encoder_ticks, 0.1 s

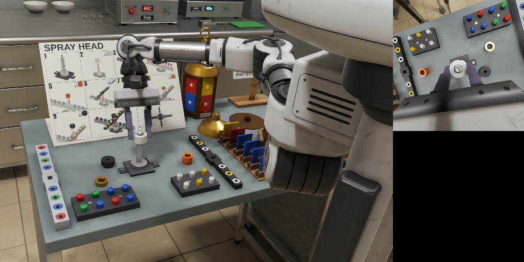R joints 56 98 -97 85 -61 98 -125, 716 -91 104, -38 19 -90, 44 90 1, 37. Torso joints 635. Base. Camera 45 507 590, 56 -69 -46, -75 -66 9
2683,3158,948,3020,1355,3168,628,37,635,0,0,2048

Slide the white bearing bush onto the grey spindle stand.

2680,3131,924,3020,1330,3141,621,0,634,0,0,2048
